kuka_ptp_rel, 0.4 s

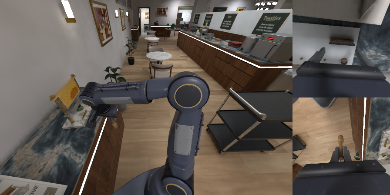R joints -32 22 8 94 -34 78 88, 426 -63 253, 20 -17 -97, 63 78 0, 14. L joints 23 37 -67 82 34 63 -31, 250 648 74, 0 0 -100, -86 51 0, 104. Torso joints 584. Base. Camera 45 -43 687, 65 -40 -65, -53 -85 0

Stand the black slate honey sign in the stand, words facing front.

R: GRIP(0.0)
L: PTP_REL {A1 0.35, A2 0.10, A3 0.81, A4 3.30, A5 0.73, A6 -3.16, A7 -1.27}
